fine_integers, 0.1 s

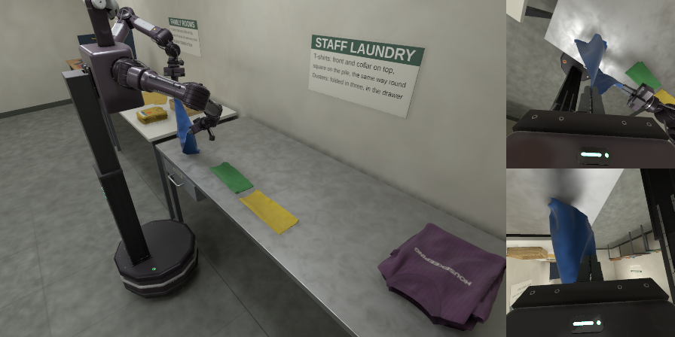R 345 -83 1011, -28 80 -54, -95 -32 1, 2. L 367 93 1207, -17 -12 -98, 54 -84 1, 2. Base. Camera -225 -1499 1693, 48 69 -54, 81 -59 -4
34524,-8317,101104,-19106,13767,10642,193,36666,9348,120667,29376,8522,-2980,192,0,0,0

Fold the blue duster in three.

34636,-9243,102366,-19180,14348,9967,402,36531,9886,120318,28658,9962,-3350,394,-3,-19,0
